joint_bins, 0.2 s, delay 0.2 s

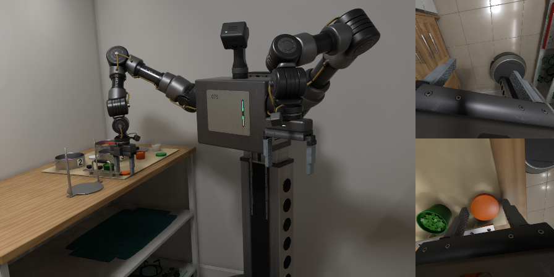R joints -35 130 -9 134 -32 -5 124, 316 -460 874, 0 0 -100, -31 95 0, 68. L joints -27 132 25 105 -70 33 130, 452 476 1082, 0 0 -100, 0 -100 0, 110. Torso joints 695. Base. Camera 1290 1008 1368, -70 -68 -21, -69 72 -4

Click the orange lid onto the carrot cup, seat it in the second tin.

128 128 128 128 128 128 128 103 128 128 128 128 128 128 128 255 128 128 128 128
